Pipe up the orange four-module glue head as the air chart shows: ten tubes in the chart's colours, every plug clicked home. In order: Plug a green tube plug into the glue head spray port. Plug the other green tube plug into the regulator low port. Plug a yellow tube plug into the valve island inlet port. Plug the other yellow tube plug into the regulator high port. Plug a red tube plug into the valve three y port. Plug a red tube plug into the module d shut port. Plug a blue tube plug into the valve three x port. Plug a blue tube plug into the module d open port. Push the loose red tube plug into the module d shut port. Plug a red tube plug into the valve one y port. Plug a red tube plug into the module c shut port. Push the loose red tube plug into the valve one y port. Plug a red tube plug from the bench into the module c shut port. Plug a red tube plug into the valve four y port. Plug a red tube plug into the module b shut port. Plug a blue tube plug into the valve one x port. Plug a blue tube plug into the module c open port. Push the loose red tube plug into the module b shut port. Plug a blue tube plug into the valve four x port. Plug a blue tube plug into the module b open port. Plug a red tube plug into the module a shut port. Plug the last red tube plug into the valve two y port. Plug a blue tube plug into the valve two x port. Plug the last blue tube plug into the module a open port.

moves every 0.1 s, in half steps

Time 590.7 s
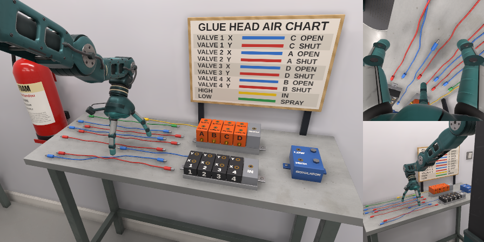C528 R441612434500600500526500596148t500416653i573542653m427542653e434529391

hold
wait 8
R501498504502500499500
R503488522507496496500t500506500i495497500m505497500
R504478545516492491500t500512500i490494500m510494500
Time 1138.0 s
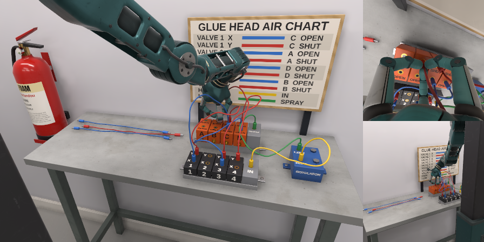C528 R525606452509598516590499456007t500489636i510506636m489506636e492534389

R500532500
hold
R500532500
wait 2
R500516500t500514490i480489484m521488484
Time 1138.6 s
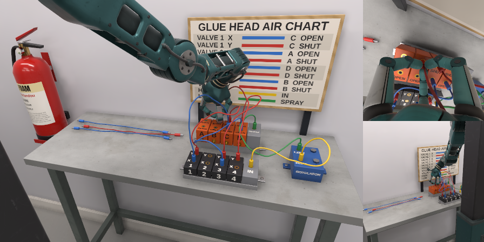C528 R525607452509598516590499456007t500489635i510506636m489506635e492534389

R500504500t500513491i483490486m518489486
R500502500t500504497i493496496m507496496
R500502500t500499500i500500499m500500499
Rt500498500i501501500m499501500
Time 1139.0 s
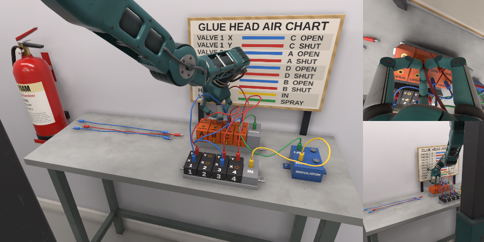C528 R525606452509598515590499456007t500488636i510506636m489506637e491536388

Rt500497500i502501500m498501499
Rt500497499i502501500m498501499
Rt500494500i505503500m495503500
Rt500493500i508504500m494503500
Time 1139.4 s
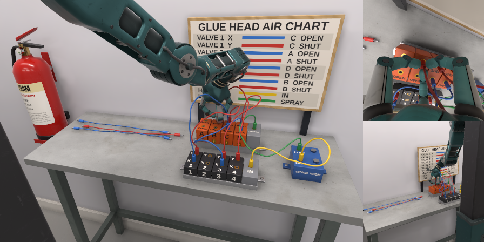C528 R525607452509598515590499456012t500485635i512507636m487507635e491535388

Rt500495501i506504501m495503501
Ri503502501
R500498500t500498501i502501501m498501501
R501490502500500496500t500493500i505503500m494503500
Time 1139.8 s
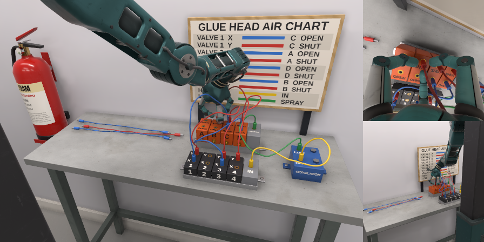C528 R525606452509598515590499456026t500479636i519511637m482510636e491535388

R499482503499500492500
R494478502497500488500
R490476502495498483500
R482478503493496479500
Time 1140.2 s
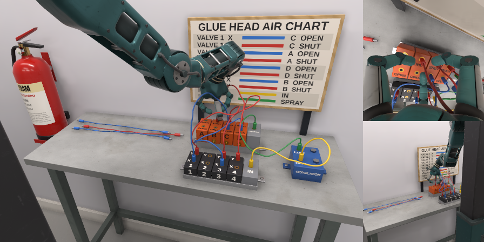C528 R524602452517598513590490457037t500473636i523513636m477513636e487539387

R474478506490496476500
R461482510491496478500
R445484514494494481500
R428488515498488486500
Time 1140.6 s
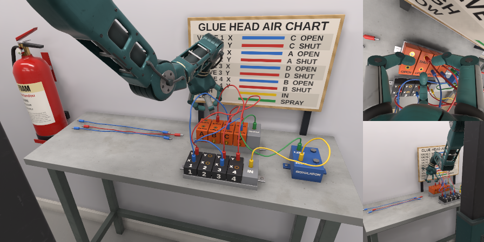C528 R517598454531594509588474461038t500472636i524514636m477514636e478544387

R414490512502482490500
R404494508508476494500
R397496508515470494500
R396500506517462489500
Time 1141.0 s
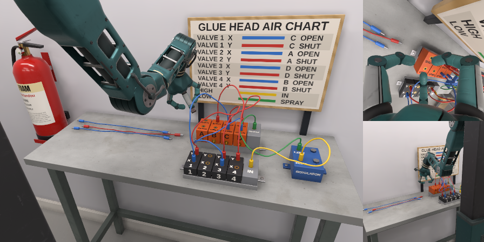C528 R498596457535591520592470474038t500472636i524514636m477514636e466551382

R403502506515458485500
R438502502510472487500
R477500501
hold
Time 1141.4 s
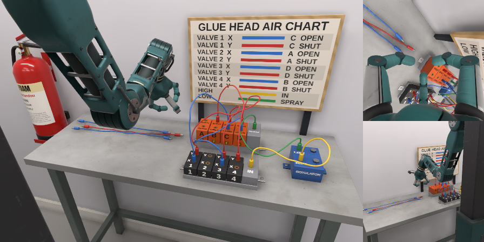C528 R484596457538586534593464490038t500472636i524514636m477514636e459556375

hold
hold
hold
R494500500505488491500
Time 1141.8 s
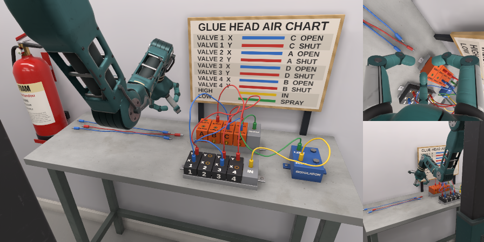C528 R484596458537587534593464490038t500472636i524514636m477514636e459556375

R487502501509472481500
R486504497512456467500
R488502496515446459500t500498500i502501500m498501500
R490502496516440454500t500496500i504502500m496502500
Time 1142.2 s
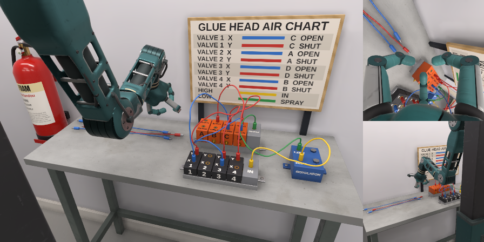C528 R482597458542575552583446511038t500472636i524514636m476514636e455559368

R494502496513436453500
R497504499510436452500
R500504500507436454500
R500504500504436453500
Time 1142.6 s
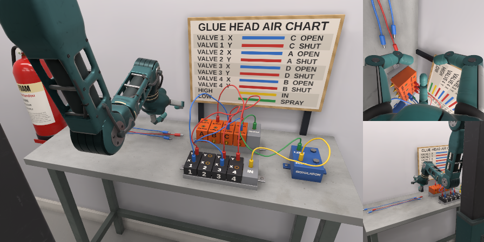C528 R481597458534557575549421537046t500468636i527516637m473516636e452561359

R502504499502436454500
R502506499498436453500
R502506499496436454500
R503506501493436453500
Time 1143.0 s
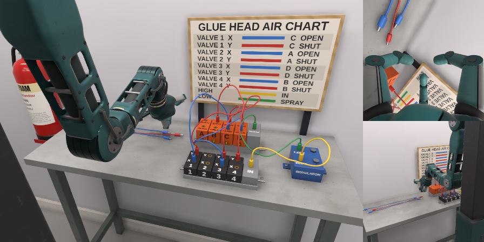C528 R481597459514549586500413549046t500468636i527516637m473516636e452562355

R503506501491436454500
R503504503488436455500
R503506503485436454500
R502508504485436454500
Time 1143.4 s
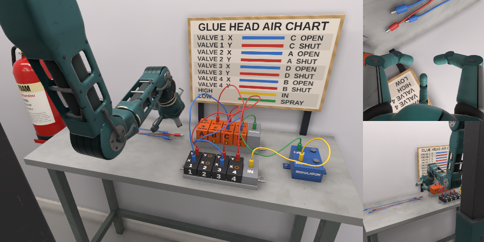C528 R481599459491555583451425544046t500468636i527516637m473516636e454562357

R502510504483438455500
R501510502481438454500
R502510504479438455500
R500514504477440455500
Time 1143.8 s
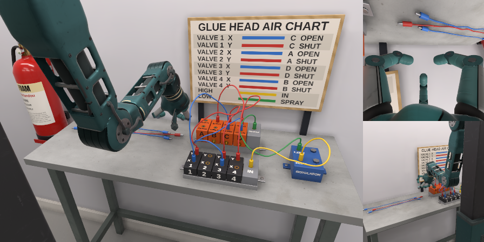C528 R481601459476571567415452521046t500468636i527516637m473516636e456560363

R500516504476440454500
R500518504474440454500
R501520502472442453500
R502524504472442453500
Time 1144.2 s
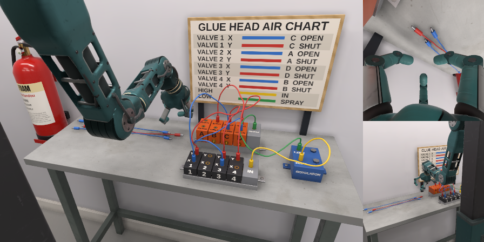C528 R481605459478586545403479491046t500468636i527516637m473516636e456558370

R501526502472442453500
R501530502470444454500
R501532502470446454500
R503536501469446452500
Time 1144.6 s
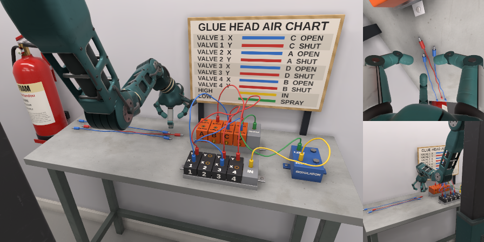C528 R482612459499599516415507449046t500468636i527516637m473516636e454556376

R504538500470448454500
R506540500477462466500
R508536499486478482500
R506522498494490492500
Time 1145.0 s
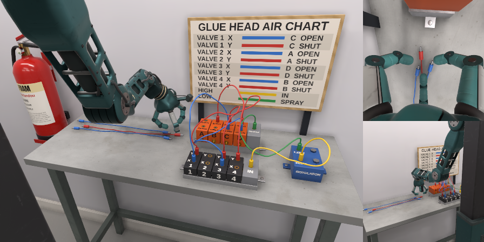C528 R484620459521598502435515425046t500468636i527516637m473516636e452554380

hold
hold
hold
R501520497501502502500
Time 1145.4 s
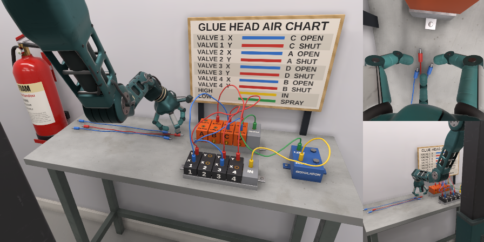C528 R484621458522597502437516424046t500468636i527516637m473516636e452555380

R505538496
R506538498502502499500
R503524501
R500514500
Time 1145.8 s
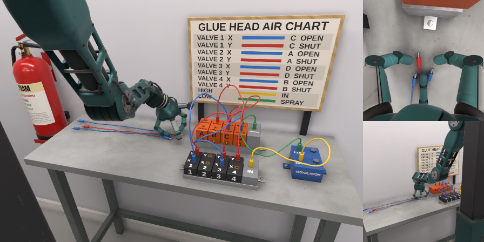C528 R485628458522597502436516425046t500468636i527516637m473516636e453554381

R499508498500502500500
R495502487500506500500
R492500475500512500500
R488500466500518500500
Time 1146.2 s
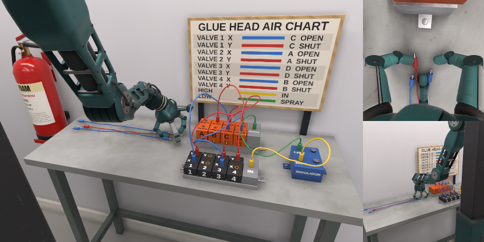C528 R484629455522597501433516428046t500468636i527516637m473516636e452555379

R487500464500522500500
R485500463500524500500
R483500464498524501500
R481500465498522501500
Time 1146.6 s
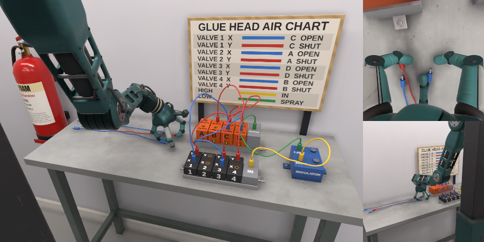C528 R481628448522598498422516440046t500468636i527516637m473516636e450557375

R482500468498518501500
R489494483500512500500
R497484497
R502474504
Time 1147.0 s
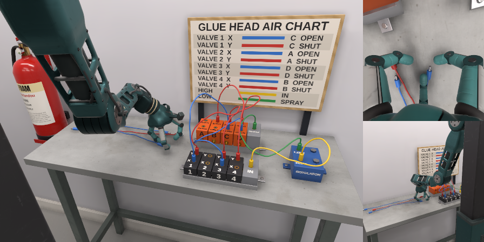C528 R478627444522598496417516447046t500468636i527516637m473516636e449558373

R502468504496496500500t500502500i498499500m502499500
R493476505487484501500t500507500i493496500m507496500
R488488507478470500500t500511500i490494500m509495500
R482496510475462502500t500505500i496497500m504498500
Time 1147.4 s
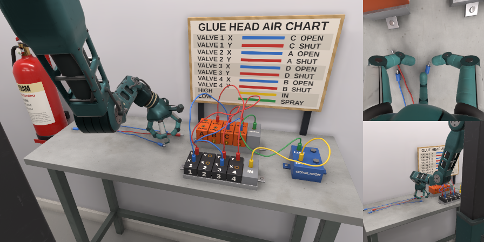C528 R477622444522597490423511438035t500474636i522513637m478513636e449557374

R482498510475460502500t500503500i495497500m504498500
R482498508472462501500t500501500m503498500
R482496510472462501500t500502500
R482496508473462503500t500500499i497499499m502499499
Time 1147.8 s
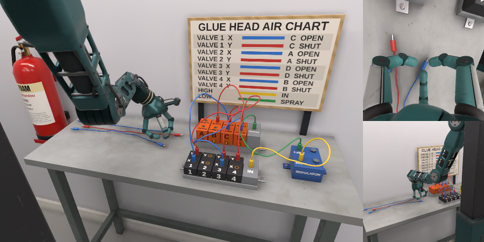C528 R474622446526594478443496418026t500478636i518510637m482510636e448555379

R482498508475462502500t500505497i491495495m508495495
R482498508475462502500t500501500i498499499m502499499
R482498508475464502500t500505498i495497496m506496497
R489498505484476502500t500499502i505503503m496502503
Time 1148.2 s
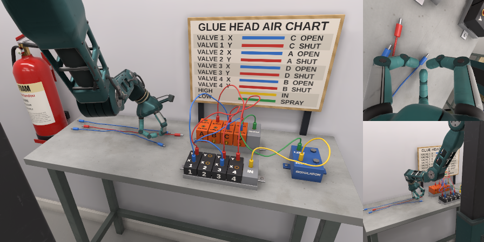C528 R470621447532589469467479408017t500481635i513508634m486508634e447552385

hold
Ri505503503
hold
R499502498500500500500t500501500i499500500m501500500
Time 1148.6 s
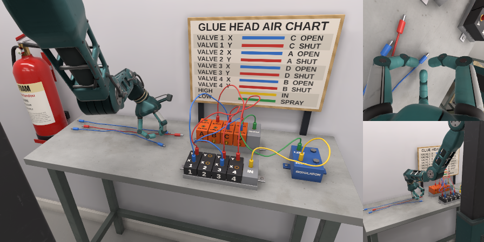C528 R470621447533589468471477407023t500480636i517510637m483510636e447552385

R497518493499492498500
R494534485498486496500
R499538483t500501500
R505528487499496498500
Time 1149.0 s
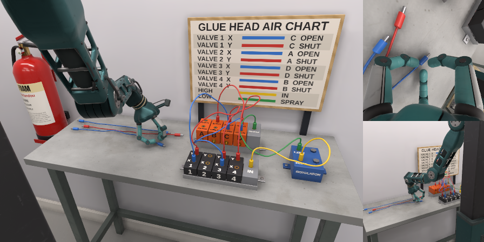C528 R469626445537588469477476406021t500481636i516509636m484509636e446553383

R507520495
R504516498t500502500i498499500m502499500
R502512499t500504500i496498500m504498500
R502512499t500504500
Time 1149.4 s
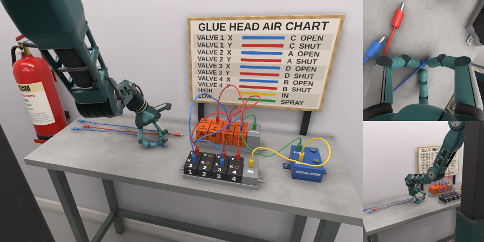C528 R470629444537588469478476406017t500483636i515509636m485509636e447553383

Rt500504501i496498500m503498501
Rt500499500i496497500m503498501
Rm499500500
hold
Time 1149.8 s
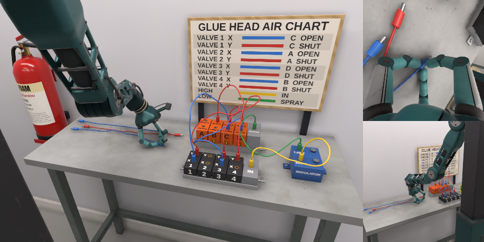C528 R470629445537588469478476405014t500484636i513508636m487507637e447552384

Ri496498500
R501512497
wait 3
Rt500501500i499499500m501500500
Rt500503498i496498498m503498498
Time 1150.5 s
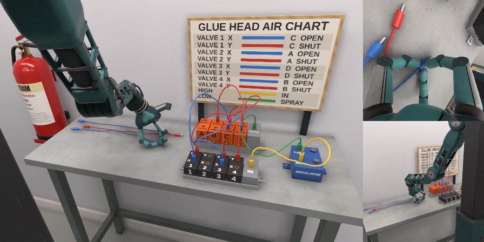C528 R470629445537588469477476406014t500484636i513508636m487508636e447552384

Rt500505498i494497497m505497497
Rt500504498
hold
Rm505497497
Rt500504498i498499500
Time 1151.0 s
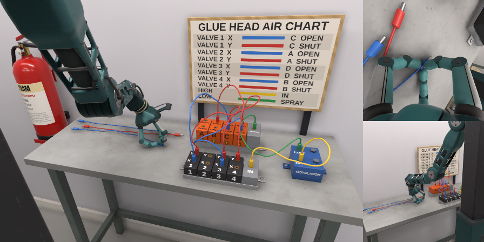C528 R470629445536588469478476405010t500486636i509505633m487507635e447552384

R501508497i499499501
R501498497
R503484497502502499500
R502464490504508498500t500504497m506496496
